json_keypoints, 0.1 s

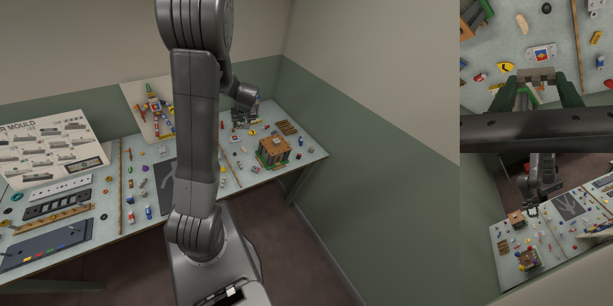R 459 -330 196, 33 -9 -94, 27 96 0, 53. Base. Camera -99 -31 744, 58 -25 -77, -39 -92 0
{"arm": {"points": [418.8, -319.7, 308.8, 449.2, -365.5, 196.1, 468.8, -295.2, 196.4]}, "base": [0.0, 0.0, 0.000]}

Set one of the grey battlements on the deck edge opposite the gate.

{"arm": {"points": [391.3, -378.7, 301.4, 426.5, -416.9, 188.8, 437.4, -355.8, 188.6]}, "base": [0.0, -0.1, 0.000]}
